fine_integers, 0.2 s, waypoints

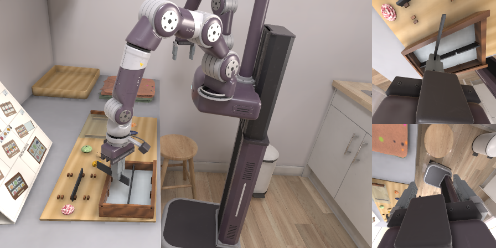R 236 -378 1076, 0 0 -100, -83 -56 0, 94. L 335 458 904, 1 0 -100, -44 -90 -1, 3. Base. Camera 118 1144 1488, 3 -88 -47, -99 -10 12
23648,-37762,107562,-27742,14708,0,9400,33523,45810,90353,-30559,7033,-218,310,0,0,0

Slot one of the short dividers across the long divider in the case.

23634,-37755,107571,-27737,14706,-1,9400,30409,45836,89968,-31296,2441,-77,10,-2,2,-3
